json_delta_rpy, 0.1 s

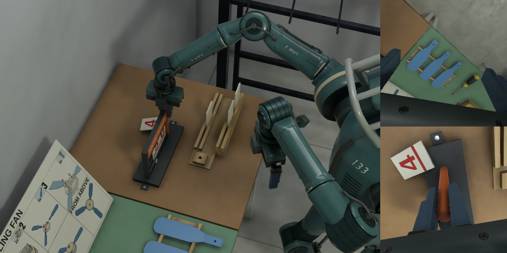R 540 -436 954, 1 0 -100, -86 51 -1, 15. L 352 14 1251, 0 0 -100, 0 100 0, 110. Base. Camera 698 840 2571, -11 -59 -80, -98 20 -1

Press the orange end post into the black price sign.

{"right": {"position": {"x": -0.2, "y": -0.2, "z": -4.0}, "grip": 0.00}}
